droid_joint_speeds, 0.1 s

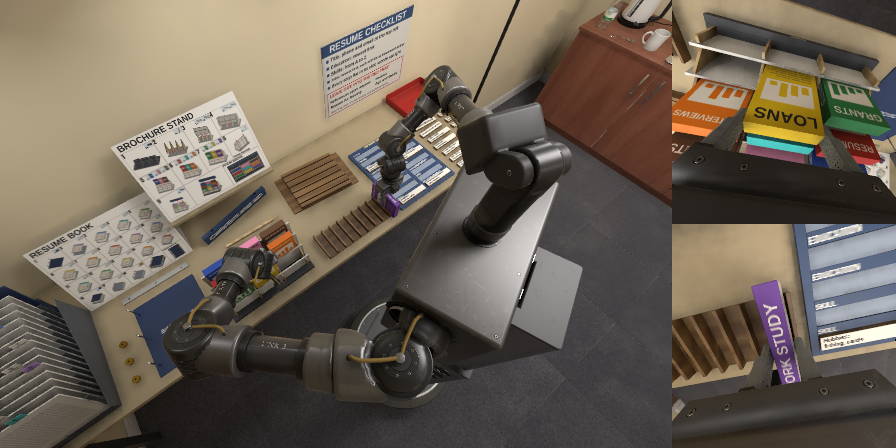R joints 74 54 -124 110 -47 -24 -19, 360 -378 86, 0 0 -100, -36 -93 0, 30. L joints 83 30 -112 100 -47 -29 133, 575 171 192, 40 -15 -90, 35 94 1, 95. Torso joints 921. Base. Camera 120 348 1184, 28 -40 -87, -85 -53 -3

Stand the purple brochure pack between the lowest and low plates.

[0.00, 0.01, 0.00, 0.00, 0.00, 0.00, 0.00, 0.73, -0.21, -0.03, -0.03, -0.19, 0.21, -0.06, -0.22, 0.23, 0.000, 0.000, 0.000, 0.00]
